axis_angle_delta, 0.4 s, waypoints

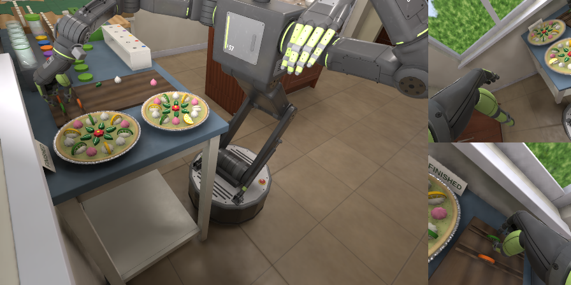R 667 -255 904, 0 0 -100, 98 -19 0, 8, tips 15 30 124, 15 64 125, 7 43 74, -10 40 66, -22 39 59. L 297 307 1145, 0 0 -100, -100 0 0, 96, tips 15 12 123, 21 -106 124, 4 -106 125, -13 -107 122, -28 -104 102. Base. Camera 809 503 1339, -57 -47 -68, -69 72 8

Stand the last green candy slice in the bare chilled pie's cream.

right position: 0.0 0.0 -0.8; gripper: 0.0; thumb: 0.0 0.7 0.0; index: 0.0 -0.8 0.0; middle: 0.0 0.1 -0.1; ring: 0.0 0.0 -0.1; little: 0.0 0.0 -0.1
left position: 0.0 0.0 0.0
